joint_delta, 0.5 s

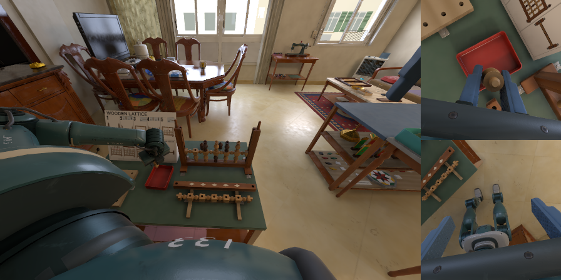R joints 152 27 -121 89 -38 97 -131, 393 -138 590, 0 0 -100, 0 -100 0, 110. L joints 58 86 -86 119 -130 78 -62, 336 481 166, 9 42 -90, 97 -25 -2, 25. Torso joints 485. Base. Head 31 41. Camera 102 44 662, 65 39 -65, 52 -86 0

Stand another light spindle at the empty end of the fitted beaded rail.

L587326492436508571436490 B500500500
